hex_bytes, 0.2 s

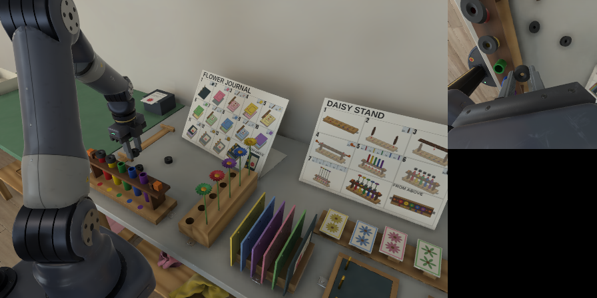R -305 574 761, 0 100 1, 48 -1 88, 31. Base. Camera 727, -1 60 80, 100 2 0

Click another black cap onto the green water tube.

88468378180880B7CCCFA800800800
